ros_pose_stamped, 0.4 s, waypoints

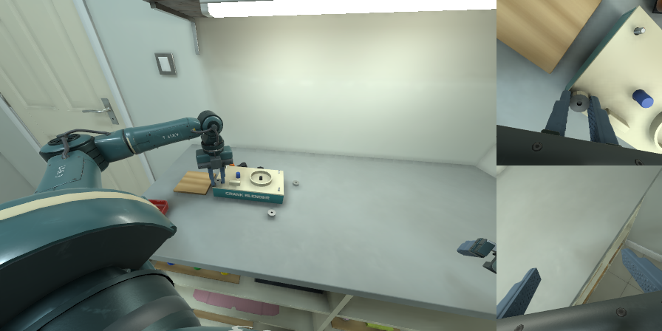R 451 -203 153, 69 -18 -70, -26 -96 -1, 110. L 393 428 69, 0 -1 -100, 81 -58 1, 25. Base. Head 39 34. Camera 99 55 441, 65 52 -56, 62 -78 0
right_pose: {position: {x: 0.4506, y: -0.2030, z: 0.1533}, orientation: {x: 0.914, y: -0.125, z: 0.382, w: 0.045}}
right_gripper: {position: 0.1100}
left_pose: {position: {x: 0.3933, y: 0.4280, z: 0.0686}, orientation: {x: 0.890, y: 0.457, z: -0.002, w: 0.004}}
left_gripper: {position: 0.0246}
base: {forward: 0.0000, left: 0.0000, turn_left: 0.000}
head: {pan: 0.673, tilt: 0.589}

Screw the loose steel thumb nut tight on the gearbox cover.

right_pose: {position: {x: 0.4506, y: -0.2029, z: 0.1533}, orientation: {x: 0.914, y: -0.125, z: 0.382, w: 0.045}}
left_pose: {position: {x: 0.3933, y: 0.4284, z: 0.0680}, orientation: {x: 0.969, y: 0.248, z: 0.003, w: 0.001}}
left_gripper: {position: 0.0396}
base: {forward: -0.0001, left: 0.0000, turn_left: 0.000}
head: {pan: 0.671, tilt: 0.588}
